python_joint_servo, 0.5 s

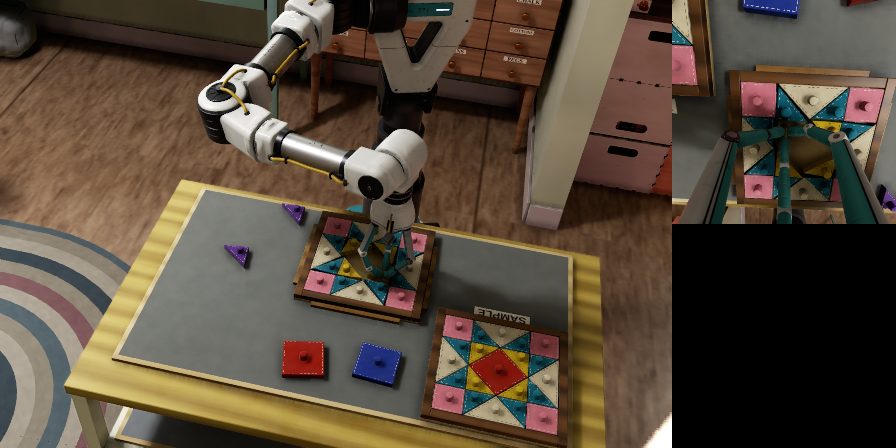R joints 82 42 -75 93 -99 97 7, 554 -148 861, 0 0 -100, -73 -68 0, 4, tips 0 -5 200, 7 7 200, -8 5 200. Torso joints 288. Base. Camera 1579 -434 1992, -71 13 -69, 13 99 5
arm.servo_j([1.438, 0.734, -1.310, 1.631, -1.734, 1.691, 0.119])
arm.gripper.move(0.004)
arm.move_thumb(0.000, -0.005, 0.200)
arm.move_index(0.007, 0.007, 0.200)
arm.move_middle(-0.008, 0.005, 0.200)
torso.move(0.288)
base.move(0.000, 0.000, 0.000)

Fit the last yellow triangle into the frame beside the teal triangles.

arm.servo_j([1.436, 0.731, -1.312, 1.628, -1.735, 1.687, 0.094])
arm.gripper.move(0.012)
arm.move_thumb(0.000, 0.011, 0.194)
arm.move_index(-0.012, -0.006, 0.192)
arm.move_middle(0.011, -0.006, 0.191)
